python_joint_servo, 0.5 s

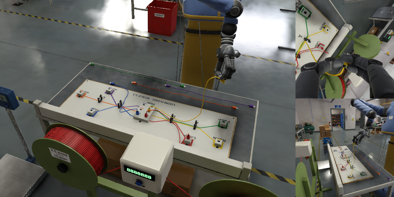R joints 106 14 -116 106 -68 -34 160, 871 30 409, 69 -5 -73, 69 38 62, 0, tips 0 -14 161, 15 -1 157, -15 17 162. Torso joints 928. Base. Camera 1975 -197 1184, -76 -10 -64, -13 99 0
arm.servo_j([1.852, 0.238, -2.029, 1.848, -1.192, -0.599, 2.799])
arm.gripper.move(0.000)
arm.move_thumb(0.000, -0.014, 0.161)
arm.move_index(0.015, -0.001, 0.157)
arm.move_middle(-0.015, 0.017, 0.162)
torso.move(0.928)
base.move(0.000, 0.000, 0.000)

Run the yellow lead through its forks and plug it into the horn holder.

arm.servo_j([1.847, 0.246, -2.029, 1.835, -1.177, -0.600, 2.774])
arm.move_thumb(0.000, -0.006, 0.157)
arm.move_middle(-0.015, 0.001, 0.153)
